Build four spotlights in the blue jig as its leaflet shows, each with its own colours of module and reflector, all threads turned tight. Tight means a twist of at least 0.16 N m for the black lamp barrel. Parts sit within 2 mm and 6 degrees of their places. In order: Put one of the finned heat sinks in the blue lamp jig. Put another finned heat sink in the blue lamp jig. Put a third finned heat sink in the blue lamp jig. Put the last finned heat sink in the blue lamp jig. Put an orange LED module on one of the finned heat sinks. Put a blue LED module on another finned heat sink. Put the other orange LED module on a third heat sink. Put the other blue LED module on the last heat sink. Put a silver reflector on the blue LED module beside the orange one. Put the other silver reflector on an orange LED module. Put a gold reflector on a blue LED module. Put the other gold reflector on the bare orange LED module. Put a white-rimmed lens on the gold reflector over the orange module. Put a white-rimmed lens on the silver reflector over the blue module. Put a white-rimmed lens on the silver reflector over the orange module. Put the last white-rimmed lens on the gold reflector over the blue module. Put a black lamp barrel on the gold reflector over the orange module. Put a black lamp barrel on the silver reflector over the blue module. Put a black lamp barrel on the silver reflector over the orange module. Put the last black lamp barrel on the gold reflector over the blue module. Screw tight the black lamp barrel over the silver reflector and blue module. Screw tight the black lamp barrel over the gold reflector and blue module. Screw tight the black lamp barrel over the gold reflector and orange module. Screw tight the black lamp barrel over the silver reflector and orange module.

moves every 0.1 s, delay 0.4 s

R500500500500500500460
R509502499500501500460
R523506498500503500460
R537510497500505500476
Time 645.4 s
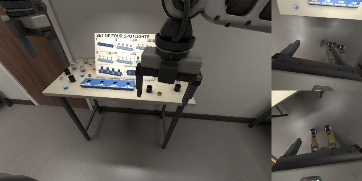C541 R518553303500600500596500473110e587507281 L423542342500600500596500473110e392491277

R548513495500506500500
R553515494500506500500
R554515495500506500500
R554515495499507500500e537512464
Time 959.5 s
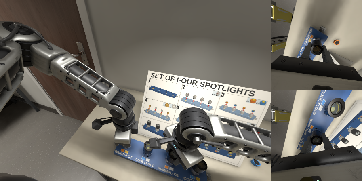C541 R534609284500600500473500596035e603563262 L492609299500600500508500600036e430522319

L500500500500477500500
R500500500500496500500 L500500500500456500500
R500500499500477500500 L500500500500446500500
R500500500500456500500 L500500500500445500500e496505500
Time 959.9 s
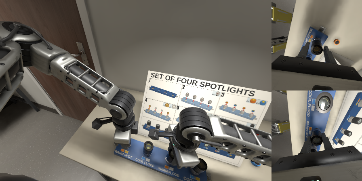C541 R534609284499600499493501600035e602566261 L492609299500600500509500600049e430522319

R500500500500446500500 L500500501500444500500
R500500500500445500500 L500500500500444500500
R500500500501444500500 L500500500500444500500
R500500500500444500500 L500500500500445500500
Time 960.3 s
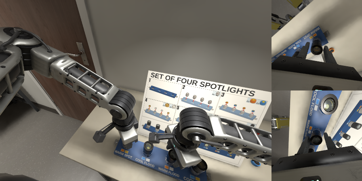C541 R534609284500600500471500596048e602565262 L492609298500600500449500586049e429525319

R500500499500444500500e502484507 L500500500500444500500e497506499
R500500500500445500500 L500500500500444500500
R500500500500445500500 L500500500500444500500
R500500500500444500500 L500500500500445500500
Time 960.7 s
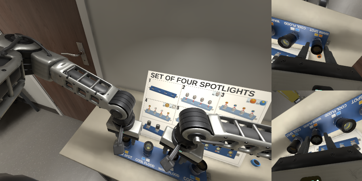C541 R534609284500600500410500544048e604559264 L492609299500600500402500521049e427528319

R499499500500444500500 L500500500500445500500e498506499
R500500500500444500500 L500500500500444500500
R500500500500444500500 L500500500500444500500
R500500500500444500500 L500500500500444500500
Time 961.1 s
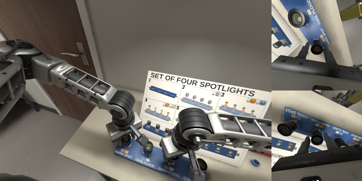C541 R534609284500600500406500466048e604553267 L492609299500600500418500443049e426531318

R499500500500444501500 L500500500500444500500
R500500500500445500500 L500500500500444500500e497506499
R500500500500445500500e499486505 L500500500500445500500
R500500500500444500500 L500500500500445500500
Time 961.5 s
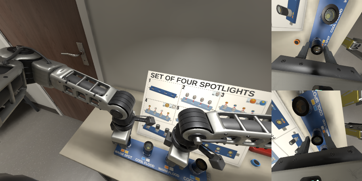C541 R534609284500600500461500408048e605549269 L492609299500600500485500401049e425535317

R500500500500444500500 L500501500500444500500
R500500500500444500500 L500501500499444500500
R500499500500445500500 L500500500500444500500
R500500500500445500500 L500500500500444500500e498507498
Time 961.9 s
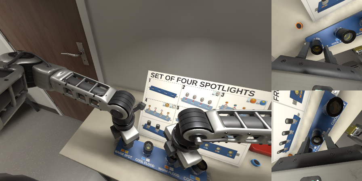C541 R534609284500600500541500409048e604544271 L492609299500600500562500421049e424538317

R500500500500444500500 L500500499500445500500
R500500500500444500500 L500500500500445500500
R500500500500444500500 L500500500500444500500
R500500500500444500500 L500500500500448500500e499506498
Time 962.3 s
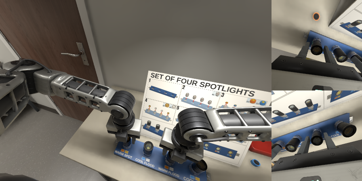C541 R534609284500600500594500467048e604539272 L492609299500600500600500492049e422543315

R500500500500444500500e497486504 L500500500500467500500
R500500500500448500500 L501500500500487500500
R500500500500467500500 L500500500
hold
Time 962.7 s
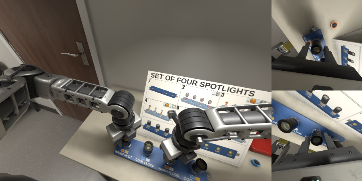C541 R534609284500600500588500547048e603535273 L492609299500600500575500567049e421547314

hold
L500500500500501500478
hold
hold
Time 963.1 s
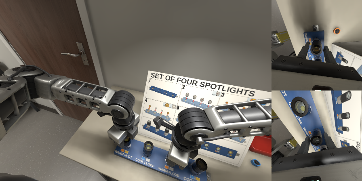C541 R534609284499600500547501588048e602531275 L492609299500600500560500580049e422548314

hold
R500500500500500500478 L500500500500504500500
L500500500500522500500
R501500500500503500500 L500500500500543500500
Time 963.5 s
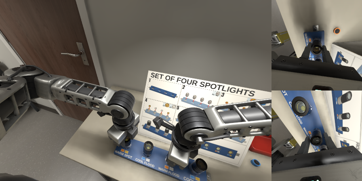C541 R534609284500600500547500588048e602531275 L492609299500600500560500580035e421547314

R500500500500522500500 L500500500500554500500
R500500500500542500500 L500500500500556500500
R501500500500551500500 L500500500500556500500e503488504
R500500500500553500500 L500500500500555500500
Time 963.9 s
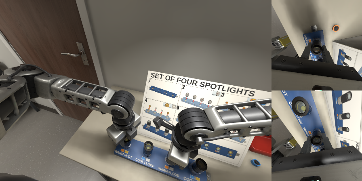C541 R534609284500600500547500588035e602531275 L492609299500600500576500565035e422547314

R500500500500554500500 L500500500500555500500
R500500500499554500500 L500500500500556500500
R500500500499554500500 L500500500500556500500e504488503
R500500500500554500500 L500500500500556500500
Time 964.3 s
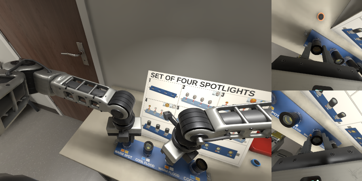C541 R534609284499600500588500547035e603533274 L492609299500600500599500489035e422543315

R500500500500553500500 L500500500500556500500
R500499500500553500500e502507497 L500499500500556500500
R500499500500554500500 L500499500500556500500
R500500500500554500500 L500499500500556500500
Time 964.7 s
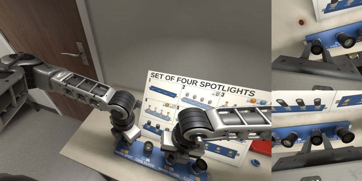C541 R534609284500600500595500470035e604538272 L492609299500600500560500420035e423539317

R500500501500554500500 L500500500500556500500
R500500501501554500500 L500500500500556500500e505490502
R500500501501554500500 L500500500500556500500
R500500501501553500500 L500499500500555500500
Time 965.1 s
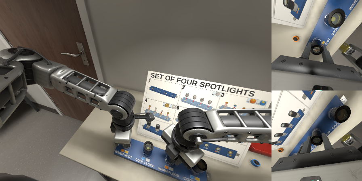C541 R534609284500600500547499412035e604542271 L492609298500600500483500402035e424536317

R500499501501553500500e500508497 L500499500500555500500
R500499501501554500500 L500499500500556499500e503490502
R500499501501554500500 L500500500500556499500
R500500501500554500500 L500500500500556500500
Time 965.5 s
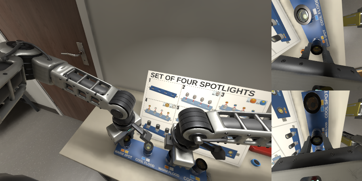C541 R534609284500600499470499405035e605547269 L492609298500600500416500445035e426532318

R500500501500554500500 L500500501500556500500
R500500501500553500500 L500499501500556500500e503489501
R500500501501553499500 L500499500500556499500
R500500501501554499500 L500499500500557500500
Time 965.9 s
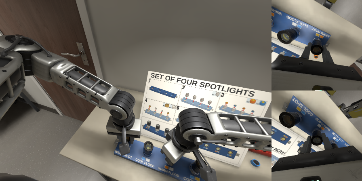C541 R534610284500600500411499454035e605551268 L492610298500600500403500523035e427529319

R500500500500554500500 L500500500500557500500
R500500500500554500500e498511495 L500500500500553500500
R500500500500555500500 L499500500500534500500
R500500500500551500500
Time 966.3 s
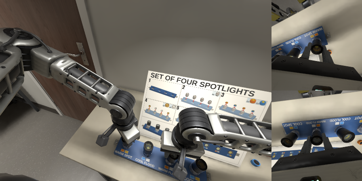C541 R534609284500600500404500529035e604557265 L492609299500600500450500587035e429525319

R500500500500533500500 L500500500500504500500
hold
hold
hold
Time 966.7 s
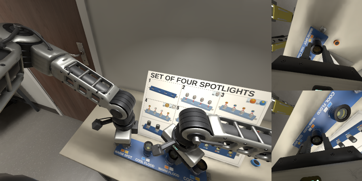C541 R534609284500600500453500588036e603562263 L492609299500600500507500600035e430523319

R499500500500501501517 L500500500500501500517
hold
hold
hold
R499500500
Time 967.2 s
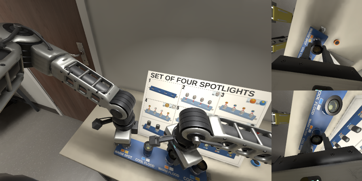C541 R535609284500600500470500595035e602564262 L492609299500600500508501600035e430523319

hold
R500494500 L500493500
R500483500 L500480500500499500500
R502472501500497500500 L498470501500495500500e491479495
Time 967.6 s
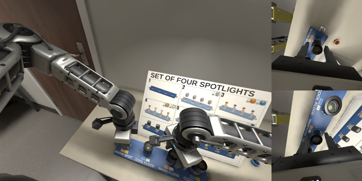C541 R534609284500600500471500596053e603564262 L492609299500600500508500600052e430523319

R505466501500492499500e506473512 L493468502500488500500
R509466503500488499500e510464511 L489471503500483500500
R514470504500485500500e515463503 L485476505500482500500
R517475505500484500500e516468497 L483480506500482500500
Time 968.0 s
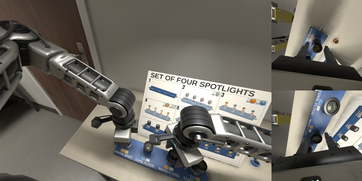C541 R534606284499600500471500596053e603563263 L492606298500600500508500600052e429520319

R517479506500485500500e513477494 L481483506500482500500
R515483506500487500500 L480485507500482500500
R513487505500489500500 L480487507500483501500
R510491503500492500500 L483488506500485501500
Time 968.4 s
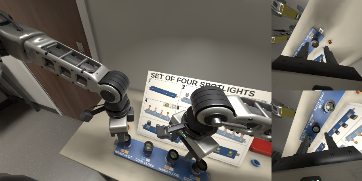C541 R538592285500600500456500590053e607550266 L487593300500600500487500599052e421513315

R506495502500495500500 L486490505500487500500
R503497501 L489493504500490500500
R501499501500499500500 L493496503500494500500
R501500500 L497498502500497500500
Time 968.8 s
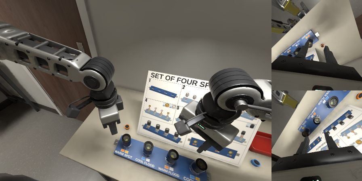C541 R544585287500600500439500579053e612543263 L479586303500600500461500592052e410511308

hold
hold
hold
hold
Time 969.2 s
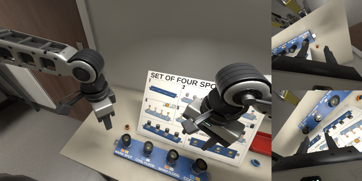C541 R546583288499600500435499576053e613542262 L474583304501600500448500585052e404511304

hold
hold
hold
hold
